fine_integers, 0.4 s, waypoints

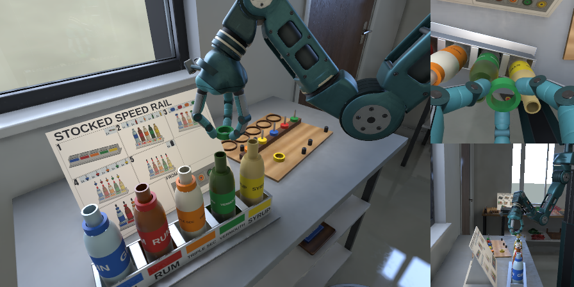R 498 79 260, 1 -1 -100, -73 -69 0, 32, tips 0 -23 152, 22 13 152, -21 12 152. Base. Camera 294 481 503, 42 -74 -52, -89 -46 -6
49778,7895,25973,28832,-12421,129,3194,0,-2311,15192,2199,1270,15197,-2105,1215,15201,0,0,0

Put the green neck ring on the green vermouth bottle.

48601,11916,24687,28440,-13348,51,1720,0,-868,14518,175,113,14161,-84,61,14157,-11,1,0
